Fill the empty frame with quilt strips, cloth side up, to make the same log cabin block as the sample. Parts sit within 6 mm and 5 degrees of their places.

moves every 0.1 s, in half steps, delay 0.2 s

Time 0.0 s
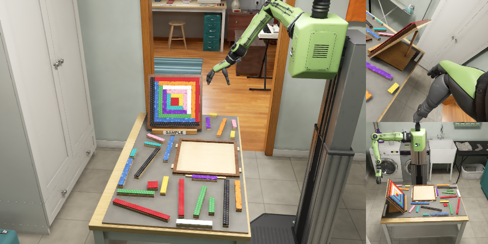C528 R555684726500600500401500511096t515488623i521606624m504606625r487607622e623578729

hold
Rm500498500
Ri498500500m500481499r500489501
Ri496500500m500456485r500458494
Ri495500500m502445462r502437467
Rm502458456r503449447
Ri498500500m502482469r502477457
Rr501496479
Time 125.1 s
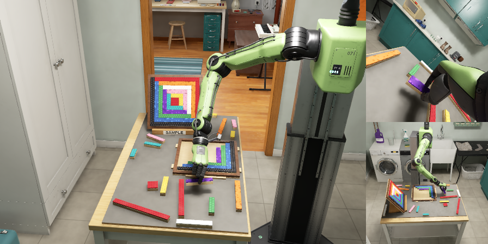C528 R517714534486596476500476403007t515530624i516561625m507544565r490542557e542622617

hold
hold
B496500499
B486500495
B471500490
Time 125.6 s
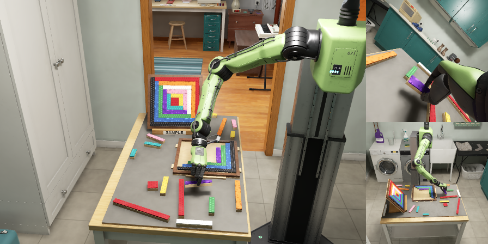C528 R517714533486595472499472404008t515530624i516561625m507545563r490543555e544625617

B457501484
B448501480
B444501480
Rt503518495i502485495 B444501481
B449501482
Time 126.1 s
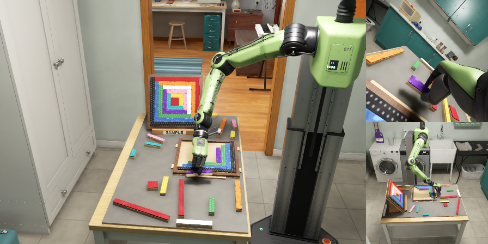C528 R519714555485595473496472404008t515530624i516561625m507545563r490543555e549625638

B458501486
B471501491
B486501496
hold
hold
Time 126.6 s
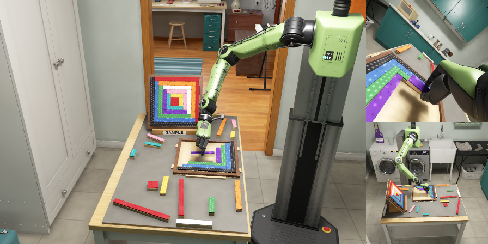C528 R524714589483595474490472405007t516530624i516562626m507545563r490543555e559625669

hold
hold
hold
hold
hold
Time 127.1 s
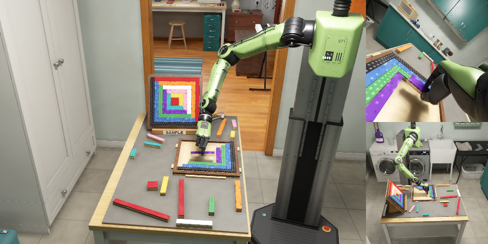C528 R524714588483595474490472404007t516531624i516562626m507545563r490543555e559625669

R500510493500500507500 B500500500
R501522494499502513500
R502530499492502510500
R503532501484500505500
R504522492485500503500
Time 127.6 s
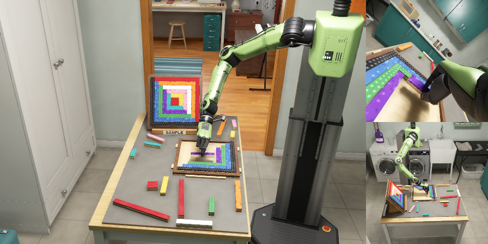C528 R524717588479594474491471405007t516531624i516562626m507545563r490543555e562629670

R506512487488500501500
R507504486493500500500
R508500490
R510498493
R511500498503500501500
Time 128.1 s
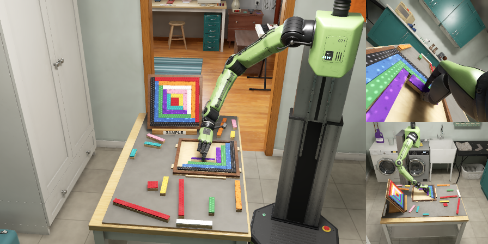C528 R525722586476590464491461408007t516531624i516562626m507545563r490543555e569638668

hold
R503500501500500500500
R501500502
hold
hold
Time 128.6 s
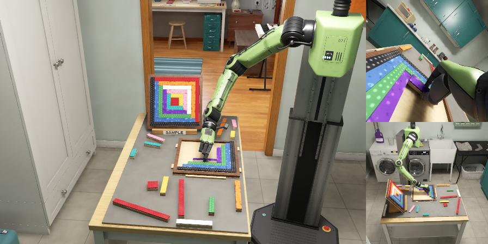C528 R527722585476590464492461408007t516531624i515562626m507545563r490543555e569639668

hold
Rt500509498i501492498
Rt500499500i500499500
Rt500499500i500501500
Rt500498500i500503500
Rt500497500i500504500
Rt500495500i500506500m500500502r500499503
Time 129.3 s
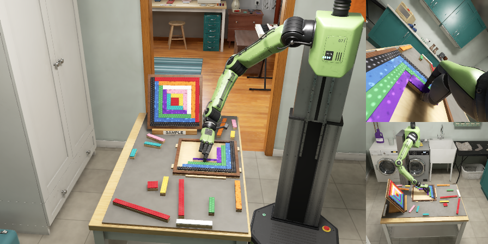C528 R527722585476590464491461408010t516528625i515563626m507545563r490543555e569639668

Rt500497500m500497504r500498506
Rm500498507r500497507
Rm500499507r500498506
Rm499501506r500499505
R500492500502500499500m500500502r500500503
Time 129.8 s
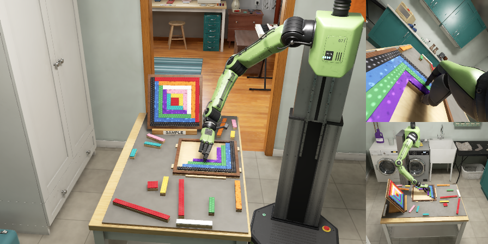C528 R527722585476590464491461408016t516525625i515570626m507542568r490540562e569639668

R499480498507500496500m500500502
R482468505512498499500m500501502
R448460520520494508500m500501502
R422462535525492517500
R409470541526494521500
